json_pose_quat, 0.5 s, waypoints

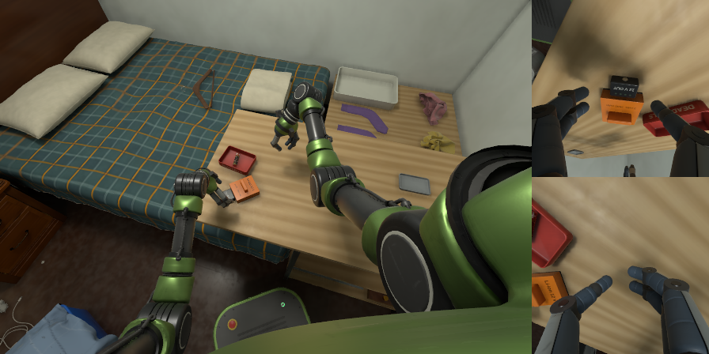R 656 -292 891, 0 0 -100, 12 -99 0, 22, tips 0 -20 145, 12 19 146, -12 19 146. L 558 -9 847, 1 -39 -92, 99 12 -4, 86, tips 0 52 145, 12 -51 147, -12 -51 146. Base. Camera 102 -25 1646, 50 -17 -85, -32 -95 0
{"right": {"position": [0.656, -0.292, 0.891], "rotation": [0.000, -0.998, -0.061, 0.000], "gripper": 0.022, "thumb": [0.000, -0.020, 0.145], "index": [0.012, 0.019, 0.146], "middle": [-0.012, 0.019, 0.146]}, "left": {"position": [0.558, -0.009, 0.847], "rotation": [0.134, 0.646, 0.737, -0.145], "gripper": 0.086, "thumb": [0.000, 0.052, 0.145], "index": [0.012, -0.051, 0.147], "middle": [-0.012, -0.051, 0.146]}, "base": [0.000, 0.000, 0.000]}

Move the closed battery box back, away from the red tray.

{"right": {"position": [0.657, -0.295, 0.892], "rotation": [0.001, -0.998, -0.062, -0.003], "gripper": 0.021, "thumb": [0.000, -0.019, 0.146], "index": [0.012, 0.019, 0.147]}, "left": {"position": [0.562, -0.012, 0.847], "rotation": [0.137, 0.651, 0.733, -0.144], "index": [0.012, -0.052, 0.146]}}
